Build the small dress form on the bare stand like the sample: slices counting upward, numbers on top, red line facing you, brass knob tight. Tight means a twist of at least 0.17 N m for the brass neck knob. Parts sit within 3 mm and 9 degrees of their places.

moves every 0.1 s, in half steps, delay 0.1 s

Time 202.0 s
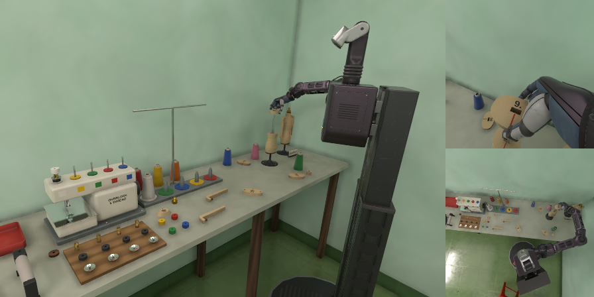C518 R581567673461587469432495573038t512500604i513564605m505538553r492536547l482535543e662522623

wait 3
R499498496
hold
hold
R497500497
Rt503517500i501484497
R497506497502504499500
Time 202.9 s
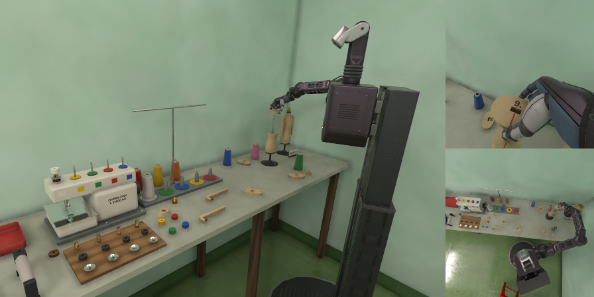C518 R581567672461587469432495573038t512500604i513564605m505538553r492536547l482535543e662522623

R497516497504508499500
R497524497503508500500
R497528497
R497528497500502500500t499517500
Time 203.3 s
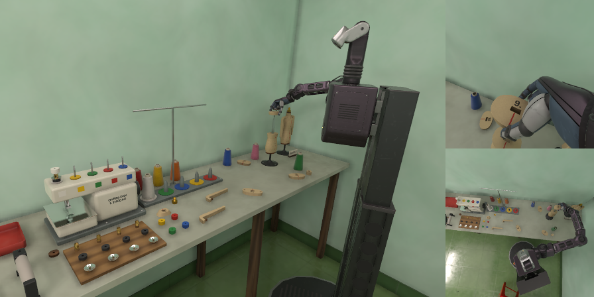C518 R581570672460587472434494575038t514500604i513564605m505538553r492536547l482535543e662521623

R499528498
R500530497
R500536497
R497552497
